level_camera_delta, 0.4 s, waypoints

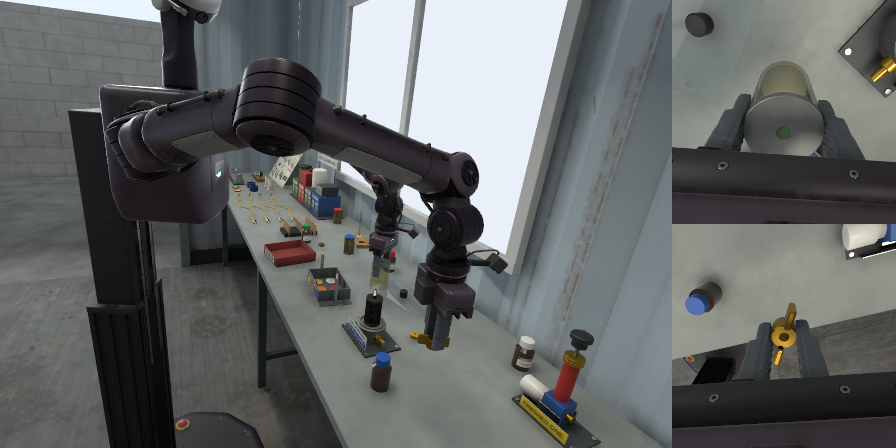R 200 382 538, 0 100 0, 23 0 -97, 20. L 176 494 1029, 0 100 0, -54 0 -84, 57. Base. Camera 626, 2 32 95, 100 -7 0

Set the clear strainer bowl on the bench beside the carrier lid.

R500500500500500500482 L500561499500500499490 B500500500
